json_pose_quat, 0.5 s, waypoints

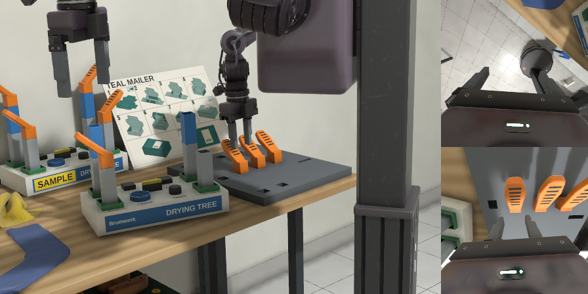R 355 -423 118, -5 2 -100, -42 -91 0, 45. L 335 386 433, 0 0 -100, 0 -100 0, 110. Base. Camera -279 1340 616, 36 -90 -26, -93 -36 -4
{"right": {"position": [0.355, -0.423, 0.118], "rotation": [0.005, -0.976, 0.217, 0.028], "gripper": 0.045}, "left": {"position": [0.335, 0.386, 0.433], "rotation": [0.001, 1.000, 0.001, -0.001], "gripper": 0.110}, "base": [0.000, 0.000, 0.000]}

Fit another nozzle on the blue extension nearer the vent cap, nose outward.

{"right": {"position": [0.357, -0.428, 0.046], "rotation": [0.006, -0.970, 0.243, 0.031]}}
